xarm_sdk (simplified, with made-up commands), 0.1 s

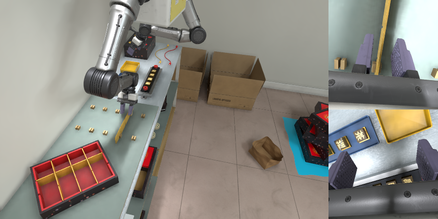R 231 -151 193, 45 1 -89, -9 -99 -5, 94. L 64 313 79, -5 48 -88, 99 13 1, 30. Camera -369 1058 835, 22 -72 -65, -94 -33 5
right.set_servo_cartesian([231.2, -151.1, 192.7, -176.7, -26.8, -6.5])
right.set_gripper_position(850)
left.set_servo_cartesian([64.5, 312.6, 78.8, 179.3, -28.7, 98.0])
left.set_gripper_position(273)

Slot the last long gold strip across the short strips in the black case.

right.set_servo_cartesian([231.4, -151.2, 192.9, -176.7, -26.8, -6.5])
left.set_servo_cartesian([64.5, 312.5, 59.6, 179.3, -28.6, 98.0])
